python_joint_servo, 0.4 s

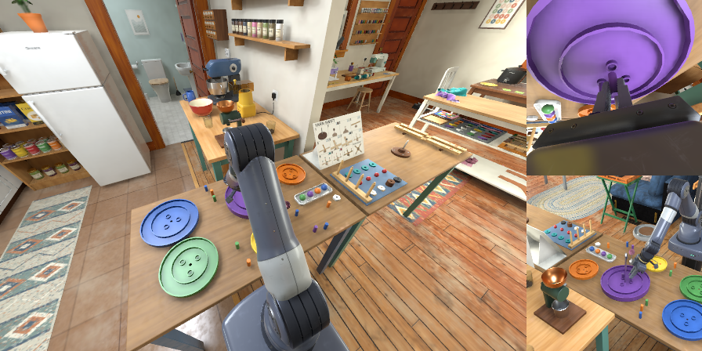R joints 5 49 88 -45 30 83, 589 -127 74, 30 -39 -87, 78 63 -1, 14. Torso joints 516. Base. Head -30 42. Camera 15 112 749, 64 -37 -67, -49 -87 0
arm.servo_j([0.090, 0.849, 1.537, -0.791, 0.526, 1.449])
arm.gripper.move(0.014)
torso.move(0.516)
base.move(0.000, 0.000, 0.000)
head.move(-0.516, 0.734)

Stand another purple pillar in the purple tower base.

arm.servo_j([0.089, 0.858, 1.535, -0.798, 0.518, 1.464])
arm.gripper.move(0.000)
